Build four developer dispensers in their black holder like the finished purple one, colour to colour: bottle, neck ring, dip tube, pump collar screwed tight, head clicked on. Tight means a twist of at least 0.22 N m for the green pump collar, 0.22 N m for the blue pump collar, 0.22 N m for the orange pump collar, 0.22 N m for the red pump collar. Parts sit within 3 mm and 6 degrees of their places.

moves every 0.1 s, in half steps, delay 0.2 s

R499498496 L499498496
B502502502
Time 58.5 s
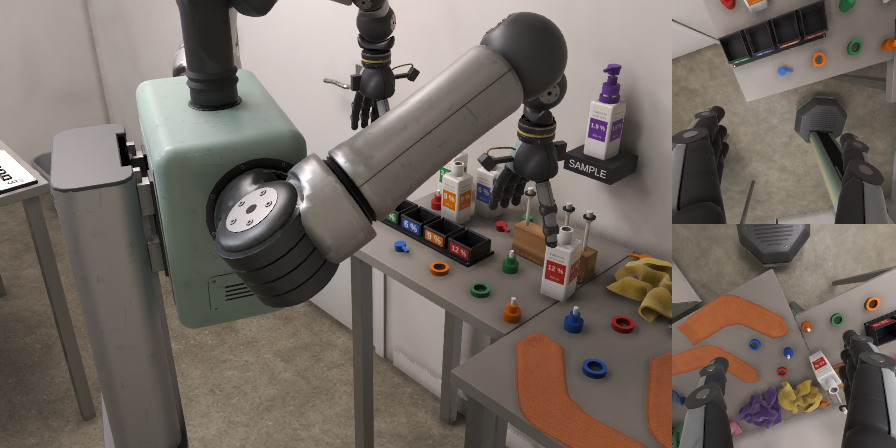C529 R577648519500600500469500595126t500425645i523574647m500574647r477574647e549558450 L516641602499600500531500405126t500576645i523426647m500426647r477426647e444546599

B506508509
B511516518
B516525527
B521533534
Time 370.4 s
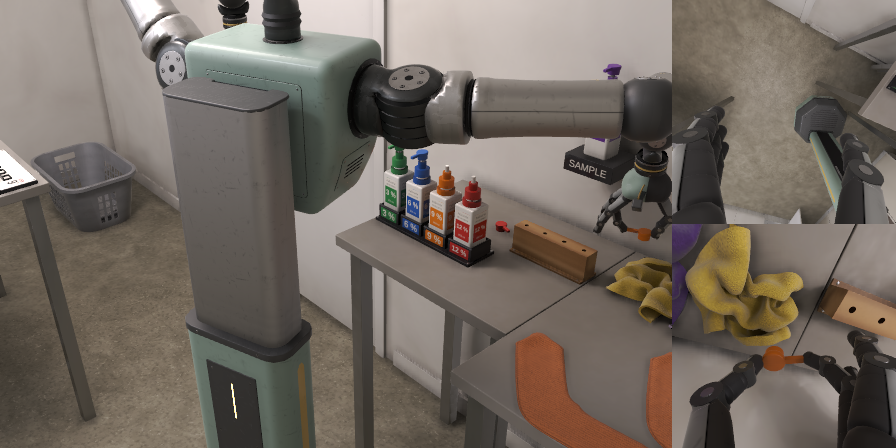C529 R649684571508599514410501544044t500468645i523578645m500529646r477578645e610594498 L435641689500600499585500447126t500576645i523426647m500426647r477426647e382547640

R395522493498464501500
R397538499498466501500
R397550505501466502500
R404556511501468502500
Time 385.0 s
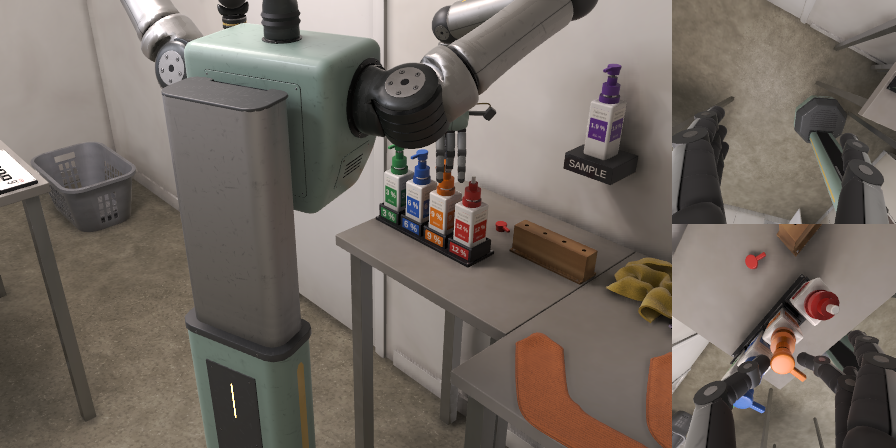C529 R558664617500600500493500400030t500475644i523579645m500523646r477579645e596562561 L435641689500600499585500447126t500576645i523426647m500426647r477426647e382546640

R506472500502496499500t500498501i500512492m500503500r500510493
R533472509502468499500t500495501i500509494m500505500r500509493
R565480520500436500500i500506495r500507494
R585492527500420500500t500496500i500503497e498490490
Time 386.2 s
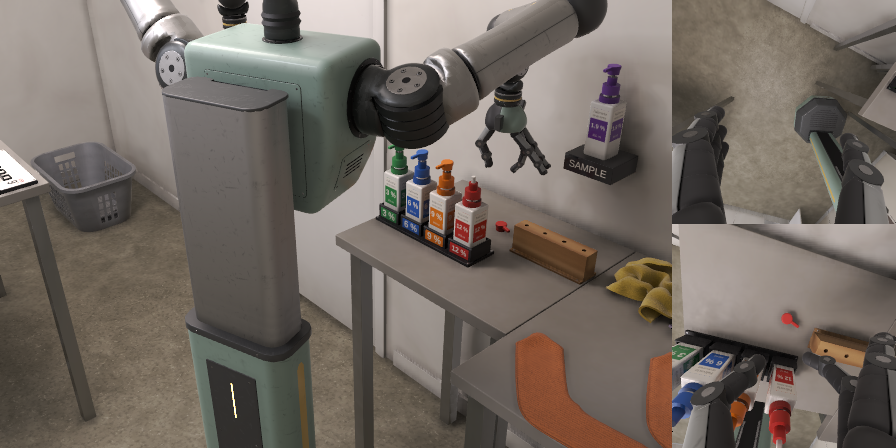C529 R592675629500600500587500451042t500469645i523597634m500529647r477603629e600569561 L435641689500600499585500447126t500576645i523426647m500426647r477426647e382547640

R508596499502490499500i500504496e500566523
R506570500502492499500e499546515
R504544499i500503497
R499518498
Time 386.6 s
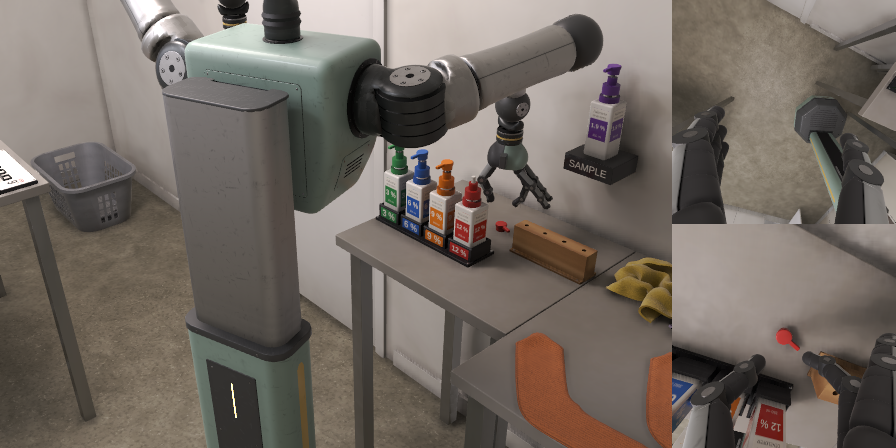C529 R594697629500600500591500459042t500469645i523600631m500529647r477603629e602585565 L435641689500600499585500447126t500576645i523426647m500426647r477426647e382547640

R499504498
R499498498
hold
hold
hold
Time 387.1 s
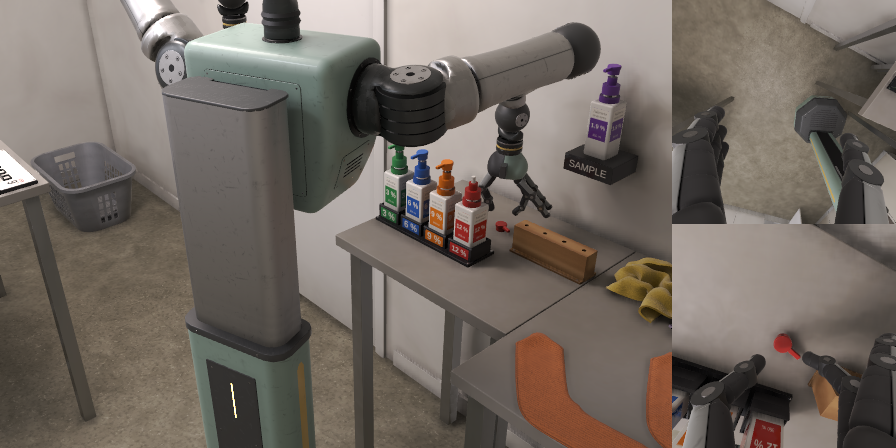C529 R595701630500600500592500460042t500469645i523600631m500529647r477603629e602589566 L435641689500600499585500447126t500576645i523426647m500426647r477426647e382546640

hold
R499498498
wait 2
R500508500
R498520501500502500500
R498534501500504500500
R500540500t500502500i500502498m500498500
R499536498500502500500t500505500m500495500
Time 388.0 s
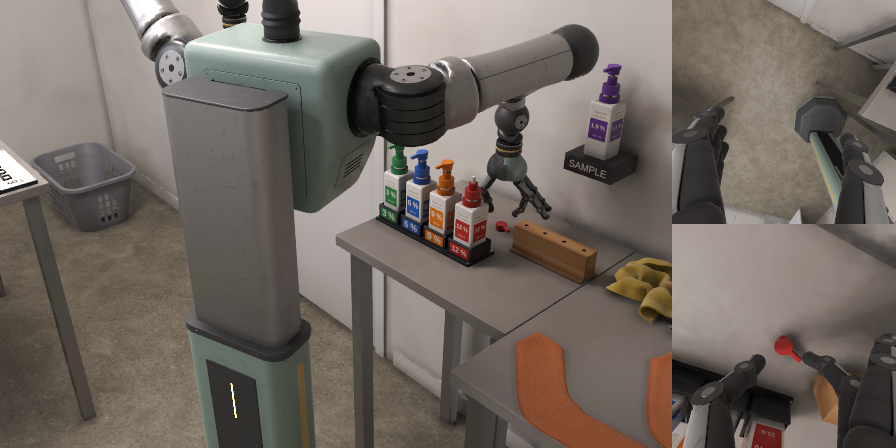C529 R594703630500600500591500459042t500469645i523600631m500529647r477603629e601591567 L435641689500600499585500447126t500576645i523426647m500426647r477426647e382546640

R499522498t500509500m500491500
Rt500511500m500489500
R500500496m500492500
Rt500505499i500502498m500493498r500499501
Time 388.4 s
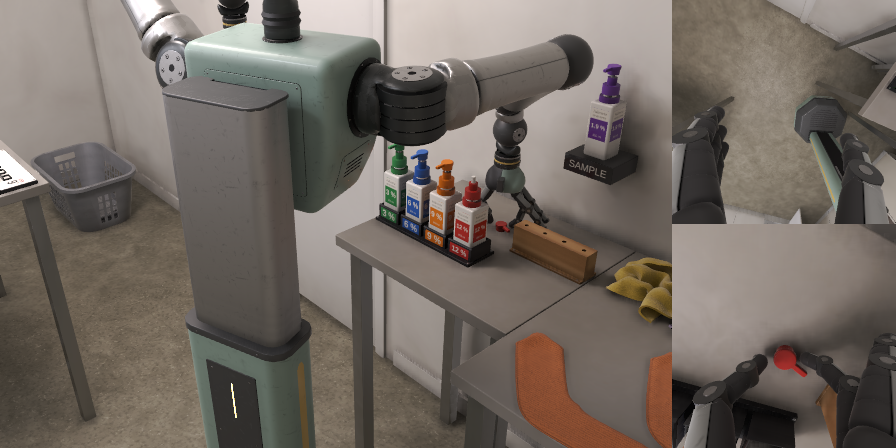C529 R594710631500600500591500457034t500473645i523600632m500525647r477603629e600596569 L435641689500600499585500447126t500576645i523426647m500426647r477426647e382546640

Rt500508497i500499500m500486495r500496504
Rt500513494i500497503m500478490r500494505
Rt500514494i500495504r500494505
Rt500515495i500495504m500478491r500494505
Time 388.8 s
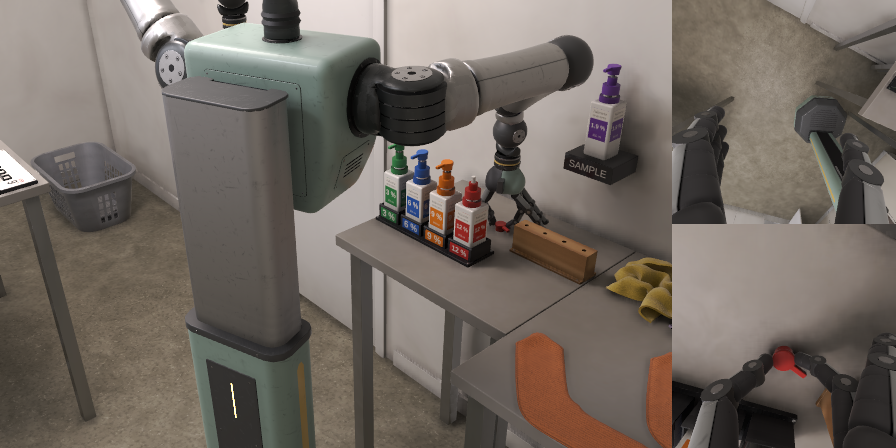C529 R594711630500600500591500458022t500479645i523598633m500519646r477602630e600596569 L435641689500600499585500447126t500576645i523426647m500426647r477426647e382546640

Ri500495504r500494505
Ri500496503r500493505
R499496498i500497502r500494504
R499486498
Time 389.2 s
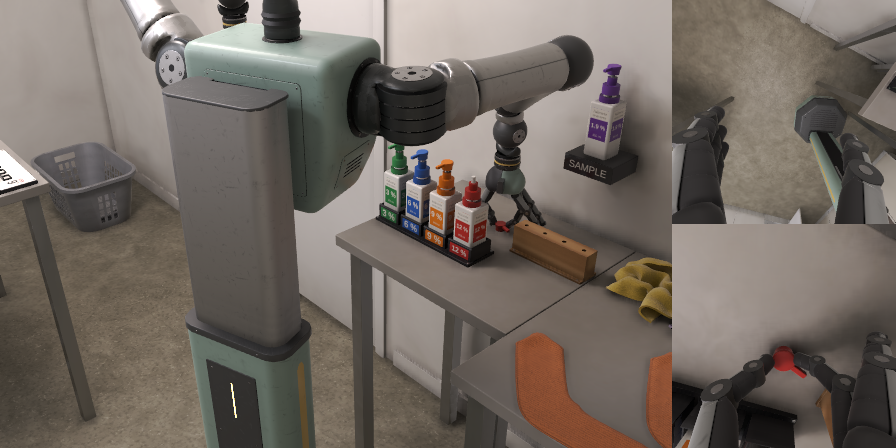C529 R594711630500600500591500458020t500480644i523592638m500518646r477595636e600596569 L435641689500600499585500447126t500576645i523426647m500426647r477426647e382546640

R499472498r500495503
R501464497
R501466497i500498501r500495503
R499478498
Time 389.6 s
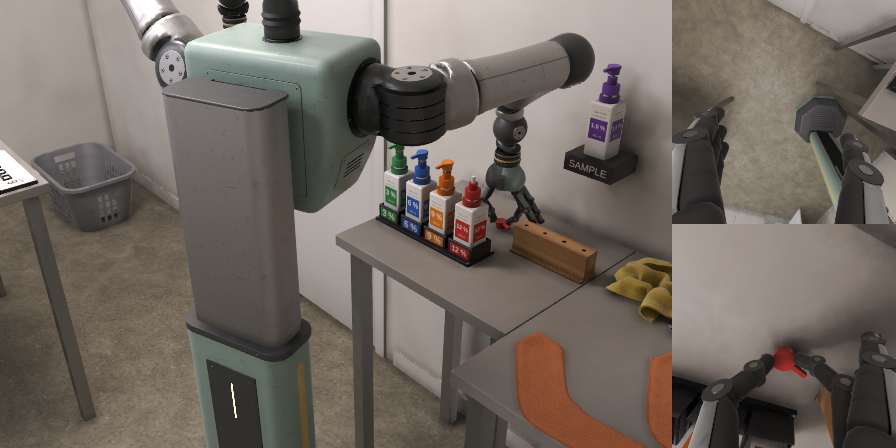C529 R594708630500600500591500458020t500480645i523589640m500518646r477589640e601594569 L435641689500600499585500447126t500576645i523426647m500426647r477426647e382546640

hold
Ri500497502r500498501
hold
R501496497
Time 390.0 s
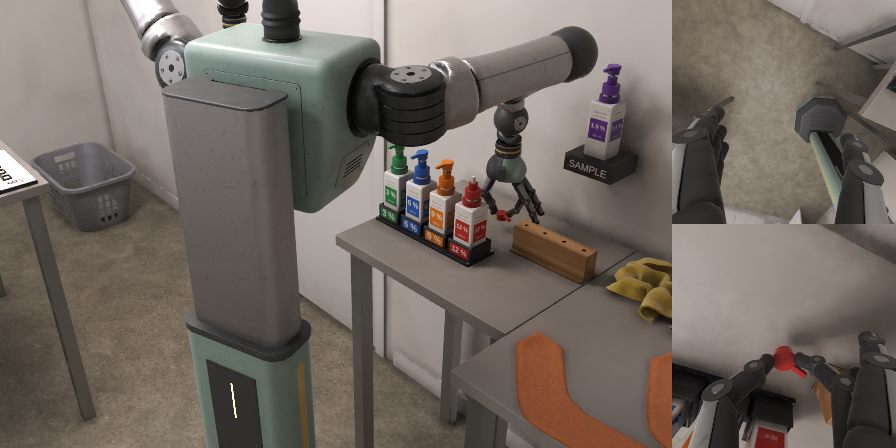C529 R594703630500600500591500458020t500480645i523587641m500518646r477584643e601591568 L435641689500600499585500447126t500576645i523426647m500426647r477426647e382546640

R500486496i500499500r500498501
R498470494500502500500
R495444493500506500500
R495420491500508500500i500498501
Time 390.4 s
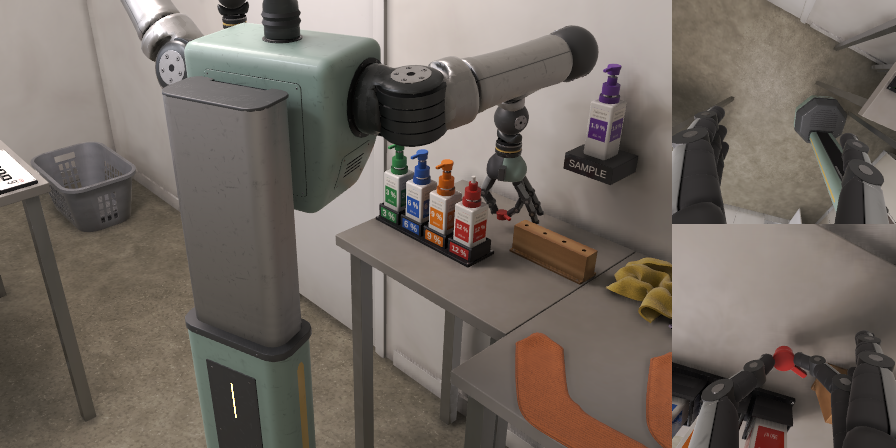C529 R594702630500600500591500458020t500480645i523584643m500518646r477583643e601591567 L435641689500600499585500447126t500576645i523426647m500426647r477426647e382546640

R495404491500508500500i500496502r500499500
R494400490500508500500
R495396491500508500500e495446482
R494398490498510501500i500498501r500498501e492444484
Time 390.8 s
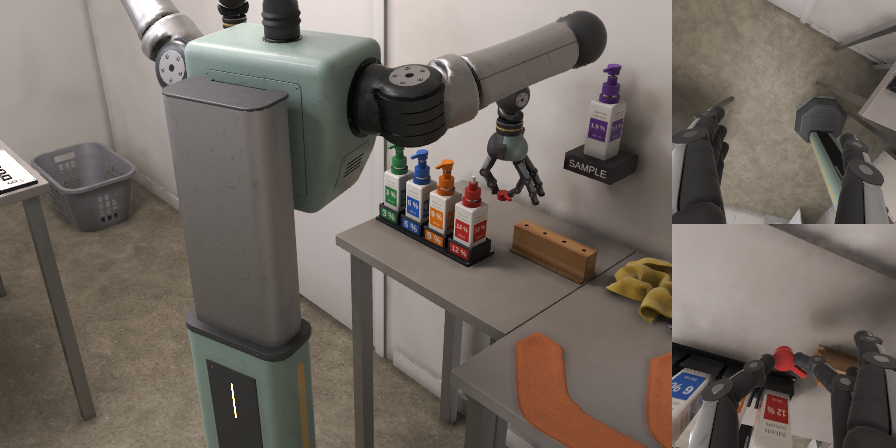C529 R593686629500600500588500453020t500480645i523583643m500518646r477581644e603582563 L435641689500600499585500447126t500576645i523426647m500426647r477426647e382546640

R487398483498518501500e492446479
R478408472498530501500e490442474
R463432454500552500500e493448464
R451462440500572500500e501464457
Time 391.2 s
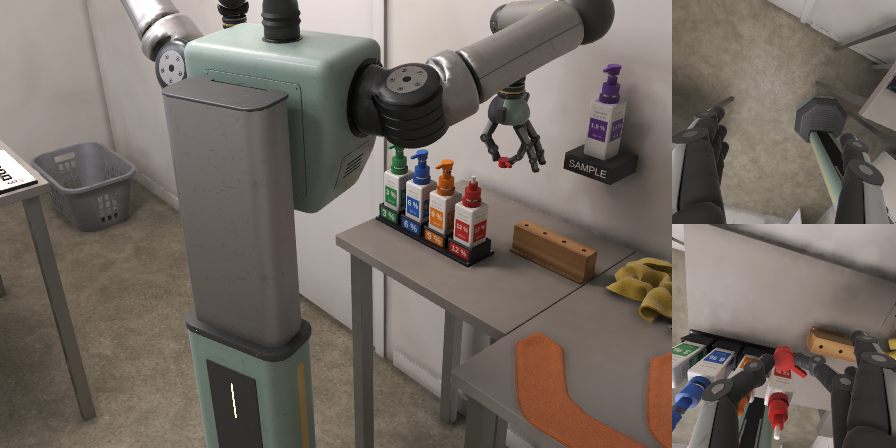C529 R591664627500600500583500445020t500480645i523580645m500518646r477579645e602570557 L435641689500600499585500447126t500576645i523426647m500426647r477426647e382546640

R446486431498582501500e508486460
R443500430499584503500e510494464
R448512437501578502500e506494470
R452516441498572501500e507500478
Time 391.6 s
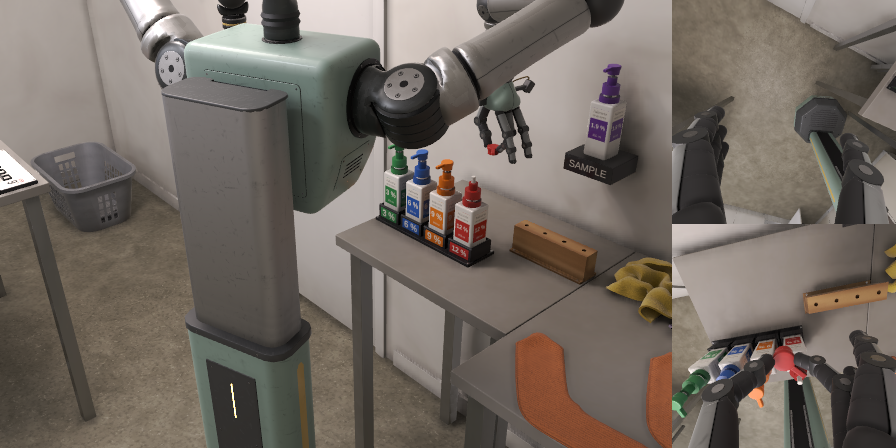C529 R581654615501600500547500412020t500480645i523580645m500518646r477579645e602562547 L434641689500600499585500447126t500576645i523426647m500426647r477426647e382547640

R465512458498552501500e506508489
R479508474498530501500e505508496
R491506487501516502500e502504499
R495502493e502504499
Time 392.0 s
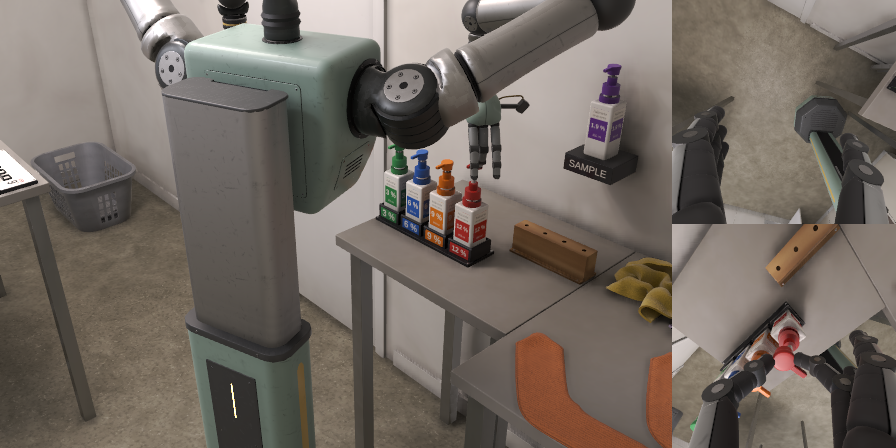C529 R571657604501600500498500400020t500480645i523580645m500518646r477579645e604562542 L435641689500600499585500447126t500576645i523426647m500426647r477426647e382547640

R499500496500502500500
hold
hold
R501506497
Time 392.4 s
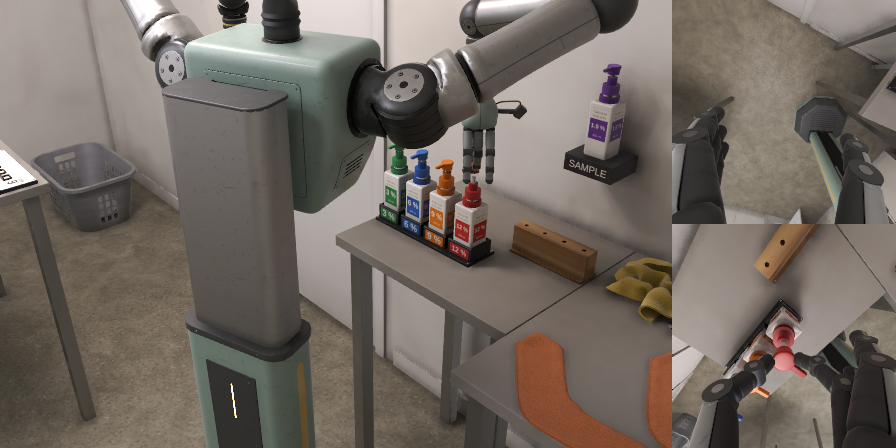C529 R570658602500600500490500400020t500480645i523580645m500518646r477579645e604562541 L435641689500600499585500447126t500576645i523426647m500426647r477426647e382547640

R501512497
R501516497
R501516497
R501514497500502500500
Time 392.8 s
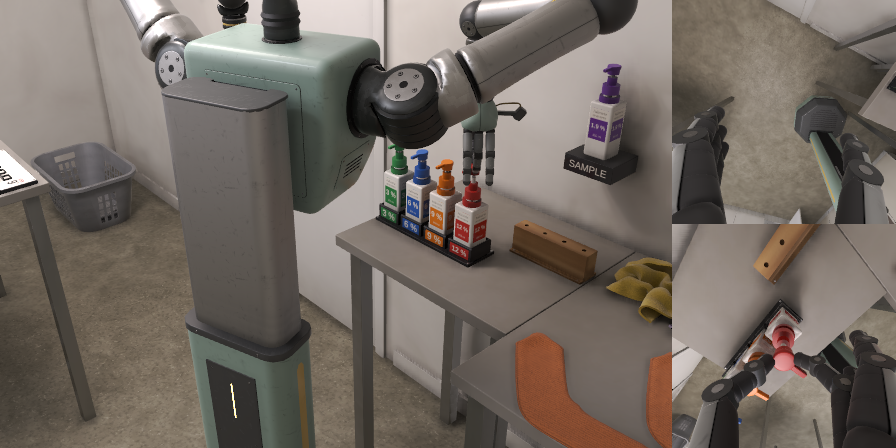C529 R570659602500600500490500400020t500480645i523580645m500518646r477579645e604563541 L435641689500600499585500447126t500576645i523426647m500426647r477426647e382547640

R501512497
R500510496500500500500
R500510496
hold
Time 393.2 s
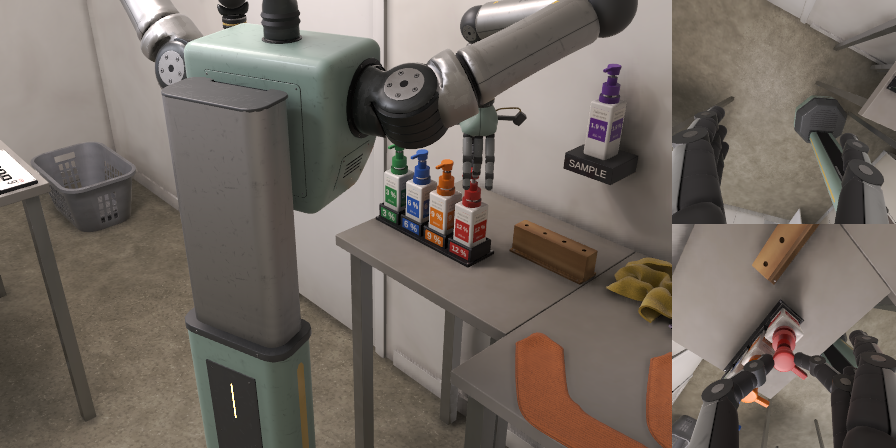C529 R570662602500600500489500401020t500480645i523580645m500518646r477579645e605565542 L435641689500600499585500447126t500576645i523426647m500426647r477426647e382546640

hold
R500514496t500517493m500474489
R500520496t500521491m500468484
R500526496t500522490i500499500m500467483r500499500
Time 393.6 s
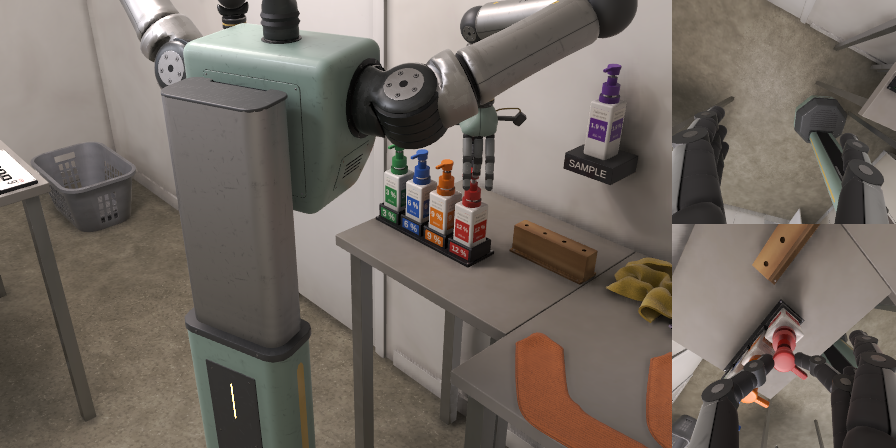C529 R570662602500600500490500401020t500480645i523580645m500518646r477579645e605565542 L435641689500600499585500447126t500576645i523426647m500426647r477426647e382547640

R500528496
R500526496t500521491i500499500m500466483
hold
hold
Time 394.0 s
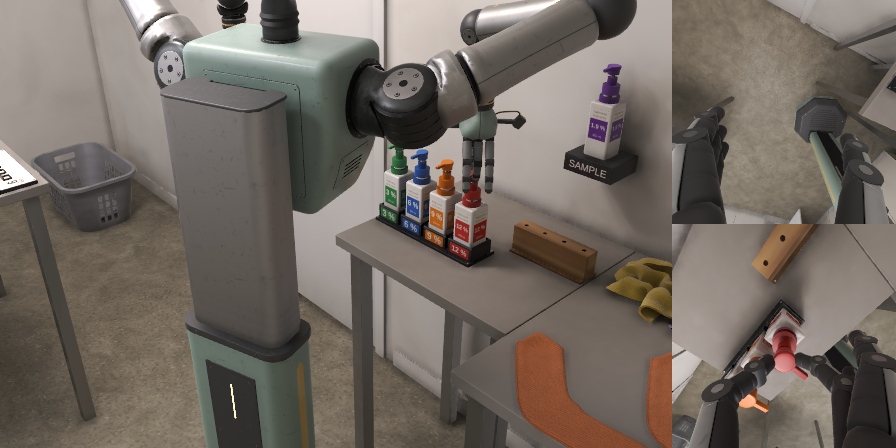C529 R570664603500600501490501401020t500482644i523579645m500519645r477578645e605566543 L434641689500600499585500447126t500576645i523426647m500426647r477426647e382547640

R500516494t500511496m500482493
R500510494t500501500m500499500
R500506496t500499500m500500501
R500504496m500500501
R500502494t500499500m500499500
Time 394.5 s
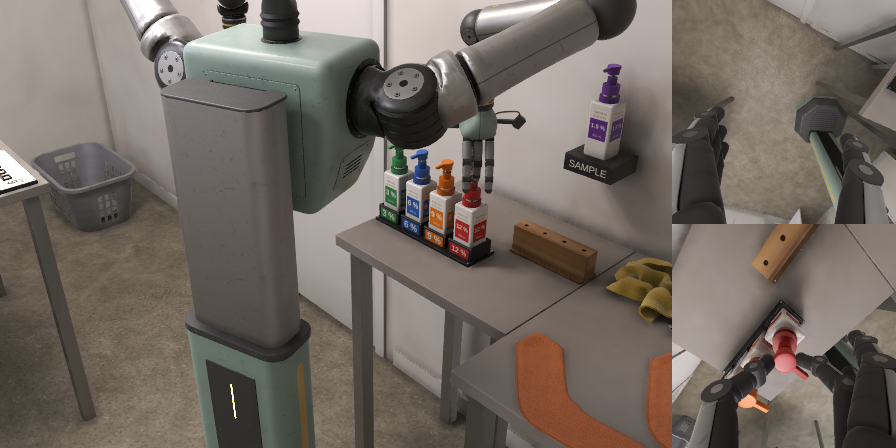C529 R570664603500600500490500401022t500481644i523578645m500520645r477577645e605566543 L435641689500600499585500447126t500576645i523426647m500426647r477426647e382547640

Rt500499500m500499499
Rt500497500m500502499
Rt500497500
Rt500497500
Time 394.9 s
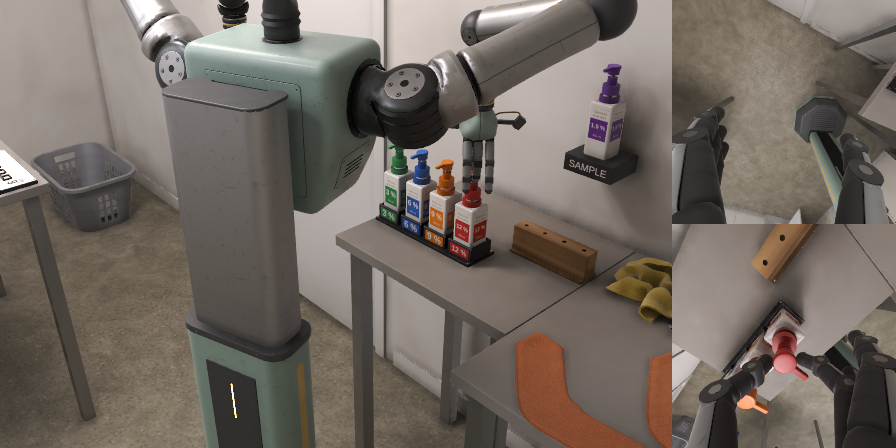C529 R570664602500600500490500401025t500479644i523578645m500522646r477577645e605566543 L435641689500600499585500447126t500576645i523426647m500426647r477426647e382547640

hold
Rt500500499m500499500
R499496498t500499500i500508496m500500501r500508496
R501486497t500499501i500516491m500501501r500516491
R504476494t500496501i500517490m500503500r500517490
R522466479t500493501i500515490m500507500r500516490
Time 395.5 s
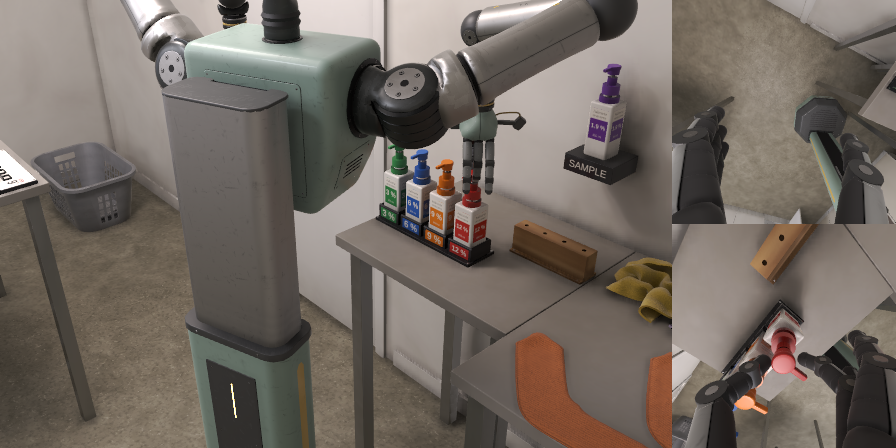C529 R570664602500600500490500401030t500476644i523579644m500523646r477579645e605566543 L435641689500600499585500447126t500576645i523426647m500426647r477426647e382547640

R541460461t500490500i500510492m500510500r500510492e507490440
R558464445t500488500i500507494m500511500r500507494e510498421
R569470439t500490500m500509500r500504496e510508415
R565476441e502502422
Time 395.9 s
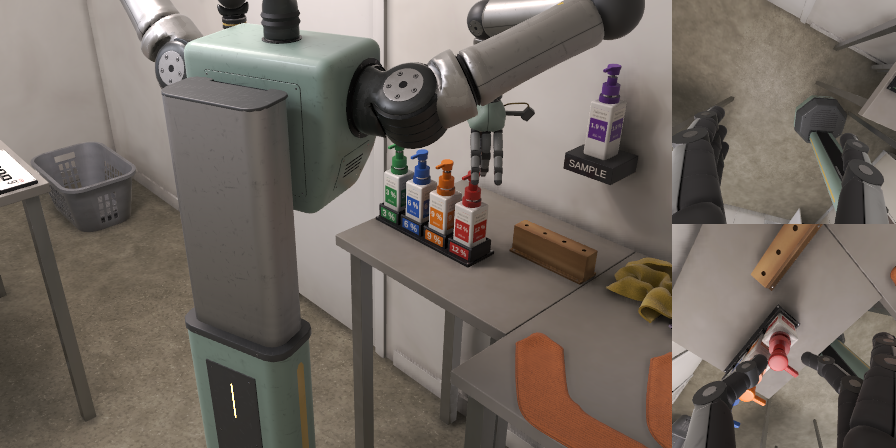C529 R575657598500600500490500401041t500470645i523598633m500529646r477598633e606564535 L435641689500600499585500447126t500576645i523426647m500426647r477426647e382547640

R559478447r500502499e498500432
R541482463
R524490478
R511494489
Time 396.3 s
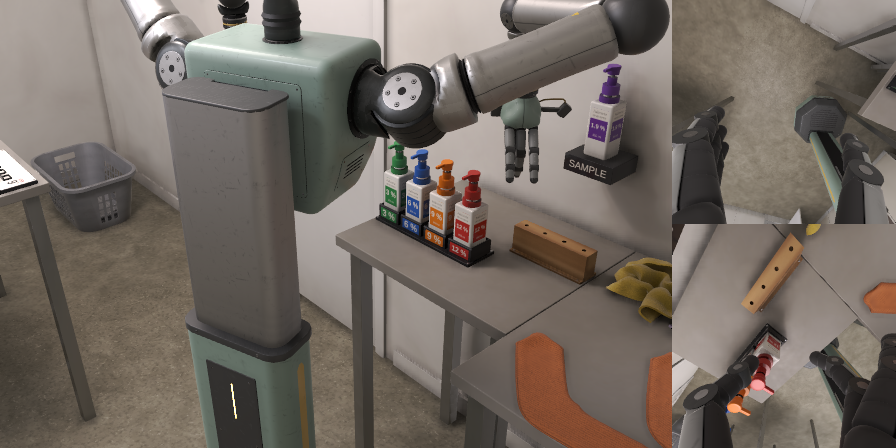C529 R589651586500600501490500401059t500461645i523602630m500538646r477602629e607565516 L435641689500600499585500447126t500576645i523426647m500426647r477426647e382547640

hold
R499498498
hold
hold
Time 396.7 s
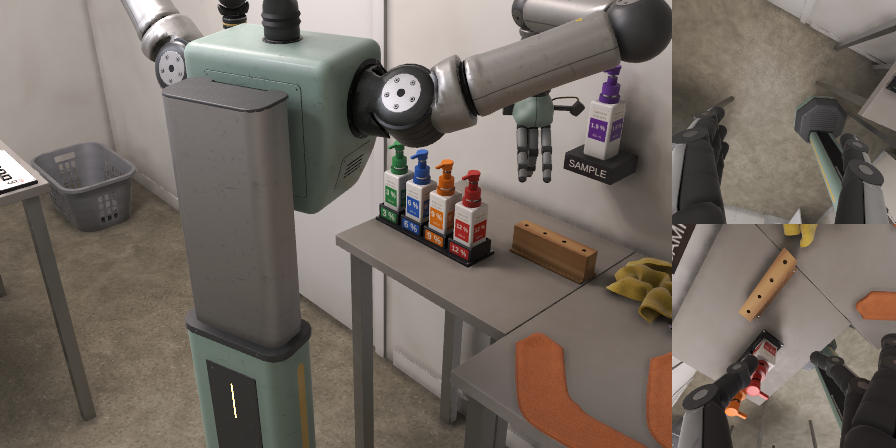C529 R592650583500600500490500401059t500461645i523602630m500538646r477603629e607566512 L435641689500600499585500447126t500576645i523426647m500426647r477426647e382547640

hold
hold
hold
hold
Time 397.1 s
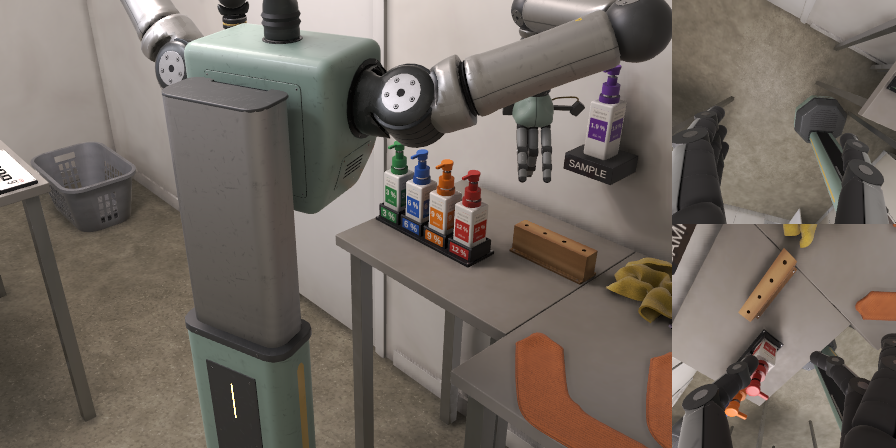C529 R592650583500600500490500401059t500461645i523602630m500538646r477603629e607566512 L435641689500600499585500447126t500576645i523426647m500426647r477426647e382547640

hold
hold
hold
hold
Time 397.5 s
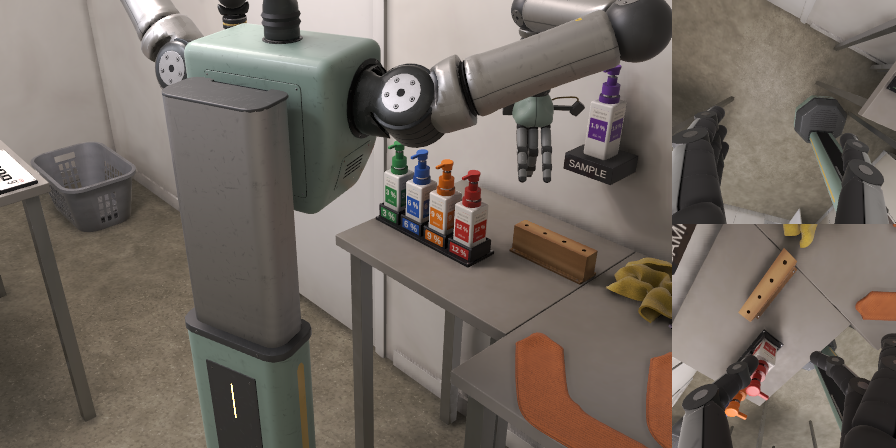C529 R592650583500600500490500401059t500461645i523602630m500538646r477603629e607566512 L435641689500600499585500447126t500576645i523426647m500426647r477426647e382547640

done
